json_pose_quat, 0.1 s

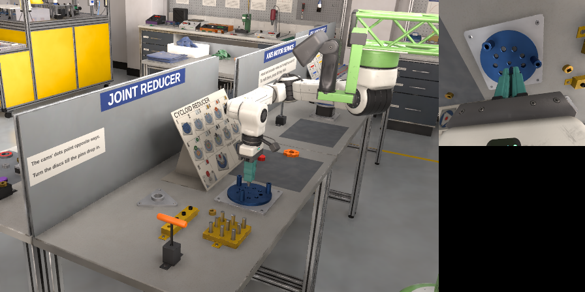R 664 84 931, 0 0 -100, 16 99 0, 9. Base. Camera 364 1418 1570, 27 -89 -36, -95 -31 4
{"arm": {"position": [0.664, 0.084, 0.931], "rotation": [0.001, 0.081, 0.997, 0.000], "gripper": 0.009}, "base": [0.000, 0.000, 0.000]}

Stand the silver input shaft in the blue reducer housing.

{"arm": {"position": [0.661, 0.078, 0.918], "rotation": [0.000, 0.081, 0.997, -0.001], "gripper": 0.000}}
